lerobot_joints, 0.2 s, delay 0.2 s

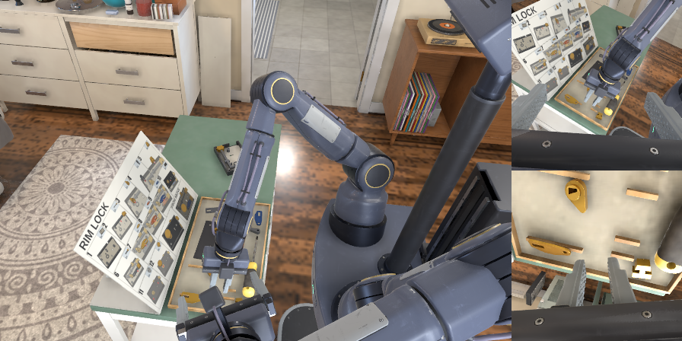R joints -16 55 23 104 -61 31 -21, 423 88 53, 16 26 -95, -95 -21 -22, 24. L joints 15 -5 -17 100 40 88 81, 370 278 391, 32 -80 -50, -89 -43 11, 110. Torso joints 566. Base. Camera 290 564 948, 7 -72 -69, -99 -12 3
{"right_j1.pos": -16.2, "right_j2.pos": 55.2, "right_j3.pos": 22.7, "right_j4.pos": 104.3, "right_j5.pos": -61.0, "right_j6.pos": 31.2, "right_j7.pos": -21.4, "right_grip.pos": 22, "left_j1.pos": 15.3, "left_j2.pos": -4.9, "left_j3.pos": -16.9, "left_j4.pos": 99.7, "left_j5.pos": 40.3, "left_j6.pos": 88.2, "left_j7.pos": 80.8, "left_grip.pos": 100, "t1.pos": 566.1, "forward.pos": 0.0, "left.pos": 0.0, "turn_left.pos": 0.0}

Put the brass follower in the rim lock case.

{"right_j1.pos": -17.0, "right_j2.pos": 52.5, "right_j3.pos": 21.3, "right_j4.pos": 101.5, "right_j5.pos": -50.0, "right_j6.pos": 37.0, "right_j7.pos": -7.7, "right_grip.pos": 22, "left_j1.pos": 15.3, "left_j2.pos": -4.9, "left_j3.pos": -16.9, "left_j4.pos": 99.7, "left_j5.pos": 40.3, "left_j6.pos": 88.2, "left_j7.pos": 80.8, "left_grip.pos": 100, "t1.pos": 566.1, "forward.pos": 0.1, "left.pos": 0.0, "turn_left.pos": 0.0}
